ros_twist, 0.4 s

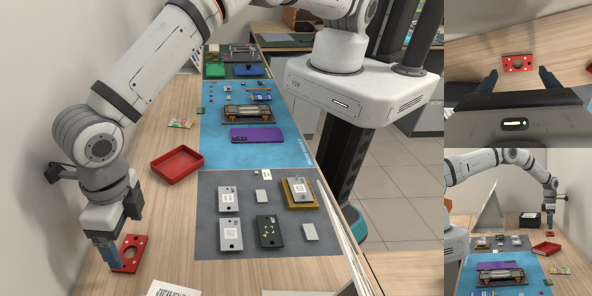R 770 118 836, -1 -1 -100, -64 -77 1, 90. Base. Camera 801 463 1261, -46 -66 -60, -82 58 0

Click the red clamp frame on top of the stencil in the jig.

twist: {linear: {x: 0.009, y: -0.001, z: -0.010}, angular: {x: 0.00, y: 0.00, z: 0.00}}
gripper: {position: 0.090}
cmd_vel: {linear: {x: 0.000, y: 0.000}, angular: {z: 0.000}}
